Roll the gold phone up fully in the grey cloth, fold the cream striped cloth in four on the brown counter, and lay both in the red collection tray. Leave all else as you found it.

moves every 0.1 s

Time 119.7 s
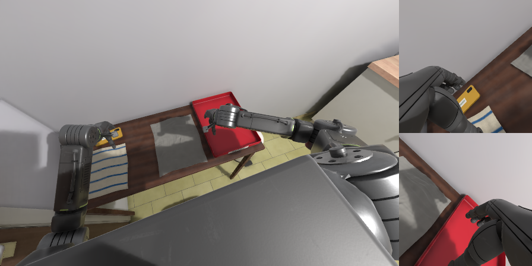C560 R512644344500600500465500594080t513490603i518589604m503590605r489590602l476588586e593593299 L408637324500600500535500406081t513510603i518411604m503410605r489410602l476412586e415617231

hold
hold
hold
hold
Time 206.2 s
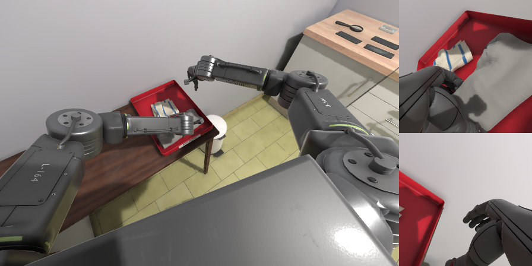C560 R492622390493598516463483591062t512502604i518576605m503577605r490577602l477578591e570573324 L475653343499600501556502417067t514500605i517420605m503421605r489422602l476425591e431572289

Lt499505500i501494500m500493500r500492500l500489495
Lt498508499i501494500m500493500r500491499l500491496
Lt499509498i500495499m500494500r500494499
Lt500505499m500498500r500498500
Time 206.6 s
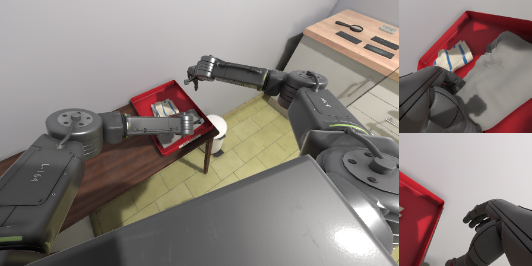C560 R492622390493598516463483591062t512502604i518576605m503577605r490577602l477578591e570573324 L475653343499600502556502417081t512507604i518414605m503413605r489413602l476414587e431572289

L499500499t500501500i500499500
L499498499i500501500
L500488499
L500475499
L499461498e491473505
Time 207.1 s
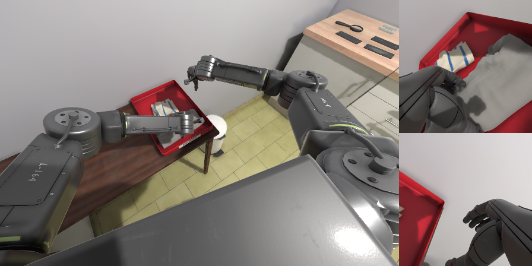C560 R492622390493598516463483591062t512502604i518576605m503577605r490577602l477578591e570573324 L475651343499600502556502417081t513508604i518414605m503413605r489413602l476414587e430571289

L496452497e490459507
L488448493e484448505
L476449488e476444500
L461457481e464451492
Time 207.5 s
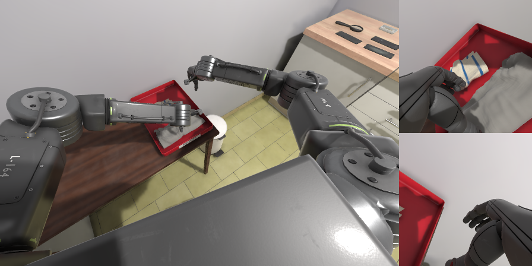C560 R492622390493598516463483591062t512502604i518576605m503577605r490577602l477578591e569573324 L472636342499600502556502417081t513508604i518414605m503413605r489413602l476414587e425557291

Re497501501 L450466475e455459483
L443474471e454458478
L441477471e453462473
L447481474e459469473
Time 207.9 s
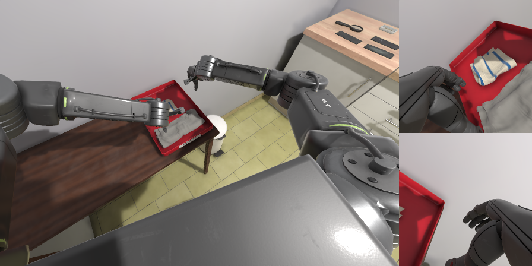C560 R492622390493598516463483591062t512502604i518576605m503577605r490577602l477578591e570573324 L457626335499600502556502417081t513508604i518414605m503413605r489413602l476414587e412543285

L457485478e466479475
L472491485
hold
hold
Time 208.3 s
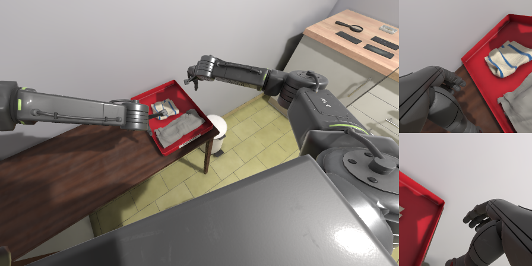C560 R492622390493598516463483591062t512502604i518576605m503577605r490577602l477578591e570573324 L446622330499600502556502417081t513508604i518414605m503413605r489413602l476414587e403538279

hold
hold
hold
hold
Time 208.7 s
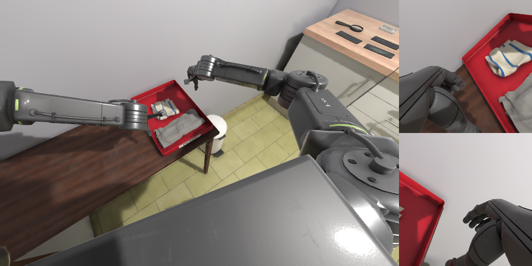C560 R492622390493598516463483591062t512502604i518576605m503577605r490577602l477578591e570573324 L445622329499600502556502417081t513508604i518414605m503413605r489413602l476414587e403537278

hold
hold
hold
hold
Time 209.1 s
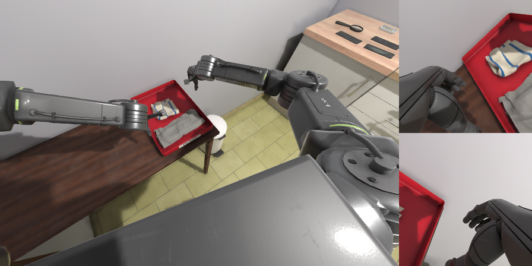C560 R492622390493598516463483591062t512502604i518576605m503577605r490577602l477578591e570573324 L445622329499600501556502417081t513508604i518414605m503413605r489413602l476414587e403537278

hold
hold
hold
hold
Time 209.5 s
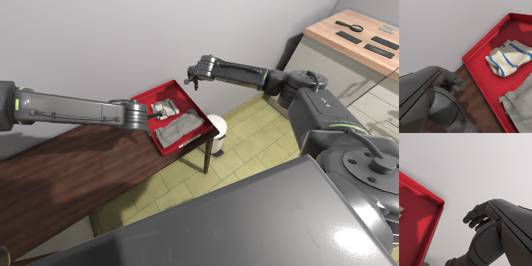C560 R492622390493598516463483591062t512502604i518576605m503577605r490577602l477578591e570573324 L445622329499600501556502417081t513508604i518414605m503413605r489413602l476414587e403537278

done
